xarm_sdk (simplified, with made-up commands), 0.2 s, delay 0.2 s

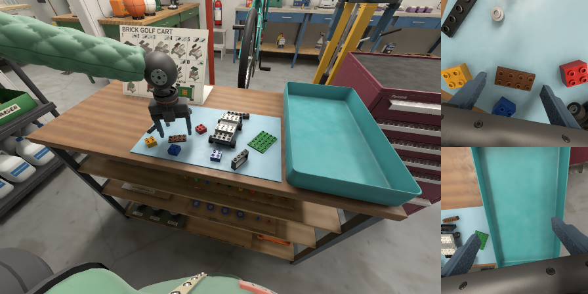R 736 -304 297, 0 0 -100, 0 -100 0, 110. L 554 213 40, 0 0 -100, 24 -97 0, 84. Camera 141 9 416, 69 8 -72, 11 -99 0
right.set_servo_cartesian([735.6, -303.7, 297.2, 179.9, 0.1, 0.0])
right.set_gripper_position(850)
left.set_servo_cartesian([553.6, 212.8, 39.7, -179.8, 0.0, 14.1])
left.set_gripper_position(648)

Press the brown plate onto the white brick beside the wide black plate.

right.set_servo_cartesian([735.7, -303.7, 297.1, 179.9, 0.1, 0.0])
left.set_servo_cartesian([553.6, 212.8, 19.2, -179.8, 0.2, 14.9])
left.set_gripper_position(339)
